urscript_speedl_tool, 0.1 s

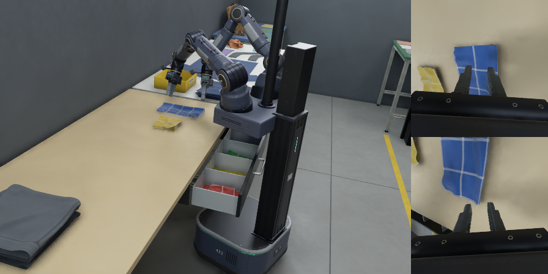R 48 761 2178, -7 89 -46, 8 46 88, 27. L -149 759 2200, -20 89 -41, 44 46 77, 27. Base. Camera 1633, 3 42 91, 100 -8 0

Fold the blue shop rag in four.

speedl(in_tool([0.013, -0.001, -0.041, -0.19, -0.14, -0.40]), a=5) # right
rq_move(192) # right
speedl(in_tool([-0.045, -0.053, -0.005, -0.17, 0.17, 0.35]), a=5) # left
rq_move(192) # left
set_base([0.000, 0.000, 0.00])
